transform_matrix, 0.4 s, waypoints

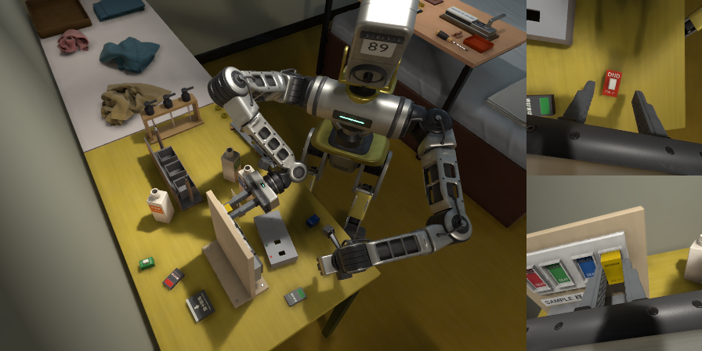R 496 -209 216, 82 -55 -17, -56 -83 1, 23. L 458 84 57, -27 -21 -94, -62 78 0, 52. Base. Camera 907 73 995, -56 -25 -79, -41 91 0
right matrix: 0.147 -0.556 0.818 0.496 -0.092 -0.831 -0.549 -0.209 0.985 0.005 -0.173 0.216; gripper: 0.023
left matrix: -0.738 -0.620 -0.267 0.458 -0.582 0.785 -0.211 0.084 0.341 0.000 -0.940 0.057; gripper: 0.052
base: 0.000 0.000 0.000

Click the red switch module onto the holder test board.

right matrix: 0.141 -0.560 0.817 0.501 -0.091 -0.829 -0.552 -0.213 0.986 0.004 -0.168 0.215; gripper: 0.000
left matrix: -0.738 -0.619 -0.267 0.452 -0.582 0.785 -0.211 0.076 0.341 0.000 -0.940 0.027; gripper: 0.033
base: 0.001 0.000 0.000
